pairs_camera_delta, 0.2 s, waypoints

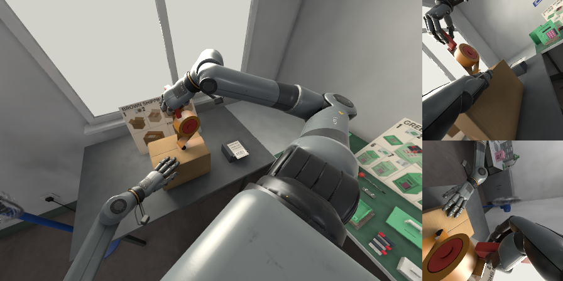R -137 -119 544, -29 13 95, -83 46 -32, 16, tips 14 29 123, 25 61 123, 6 62 124, -13 55 120. L -197 187 635, 22 29 93, -43 89 -18, 29, tips 58 -103 74, 33 -144 95, 6 -153 100, -22 -144 96. Base. Head -45 48. Camera 712, 0 -67 -74

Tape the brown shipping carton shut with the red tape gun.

R: position x=-33 y=+15 z=-5 rotation rx=-0.4 ry=-0.1 rz=-0.2 grip=-15 thumb thumb_x=+6 thumb_y=+36 thumb_z=-16 index index_x=-1 index_y=-16 index_z=-6 middle middle_x=+0 middle_y=-13 middle_z=-5 ring ring_x=+0 ring_y=-3 ring_z=-2 | L: position x=-1 y=+6 z=+5 rotation rx=-1.4 ry=-0.1 rz=+1.1 grip=-15 index index_x=-1 index_y=+5 index_z=+6 middle middle_x=+0 middle_y=+6 middle_z=+7 ring ring_x=+0 ring_y=+3 ring_z=+4 | base forward=+0 left=+0 turn_left=+0.0
